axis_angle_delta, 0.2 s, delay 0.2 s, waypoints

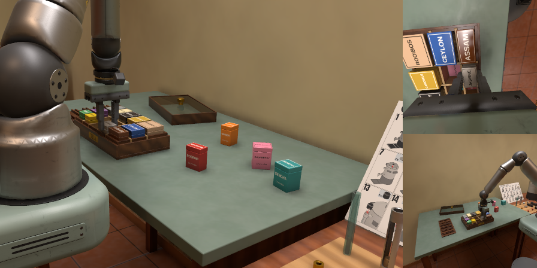R 339 404 67, 0 0 -100, -100 -4 0, 29. Base. Camera -112 -650 411, 56 77 -31, 81 -58 4

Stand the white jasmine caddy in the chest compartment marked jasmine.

position: 0.0 0.0 0.0; gripper: 3.9
base: 0.0 0.0 0.0
